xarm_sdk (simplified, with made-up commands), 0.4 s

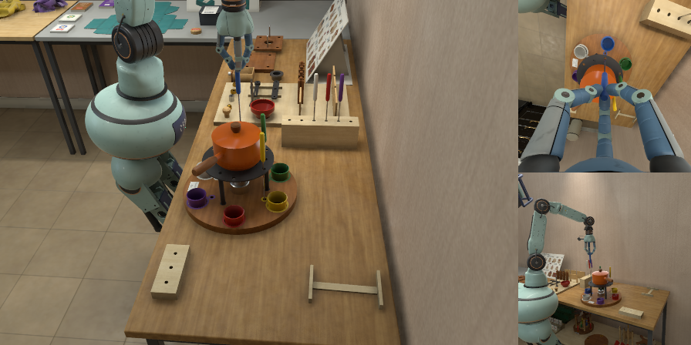R 322 -219 367, -1 0 -100, 96 -26 -1, 6, tips 0 -11 145, 10 5 146, -9 5 145. Base. Camera 494 -1322 882, -9 78 -62, 100 9 -3
arm.set_servo_cartesian([322.3, -218.8, 367.4, -179.4, 0.3, 74.7])
arm.set_gripper_position(35)
arm.move_thumb(0.0, -11.5, 145.2)
arm.move_index(9.6, 5.2, 145.6)
arm.move_middle(-9.1, 5.3, 145.3)
base.move(0.0, 0.0, 0.0)

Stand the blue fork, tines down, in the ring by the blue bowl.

arm.set_servo_cartesian([322.7, -219.4, 359.3, -179.4, 0.3, 74.7])
arm.set_gripper_position(102)
arm.move_thumb(0.0, 10.2, 131.5)
arm.move_index(-17.1, -10.9, 123.8)
arm.move_middle(16.9, -9.9, 124.4)
base.move(-0.2, 0.1, 0.0)
